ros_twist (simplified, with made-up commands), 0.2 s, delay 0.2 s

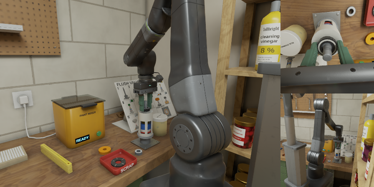R 434 -27 181, 0 0 -100, -33 94 0, 40. Base. Camera -262 316 417, 89 -40 -21, -41 -91 0

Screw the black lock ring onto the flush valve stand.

twist: {linear: {x: 0.000, y: 0.000, z: 0.000}, angular: {x: 0.00, y: 0.00, z: 0.00}}
gripper: {position: 0.051}
cmd_vel: {linear: {x: 0.000, y: 0.000}, angular: {z: 0.00}}
